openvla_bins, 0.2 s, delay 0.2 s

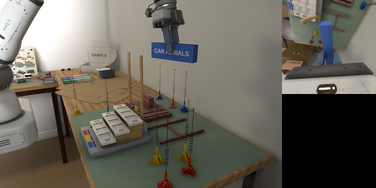R 108 -154 666, 19 97 15, 72 -24 65, 25. Base. Camera 431, -1 -95 -33

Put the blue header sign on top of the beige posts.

96 116 143 129 148 137 38 128 128 128
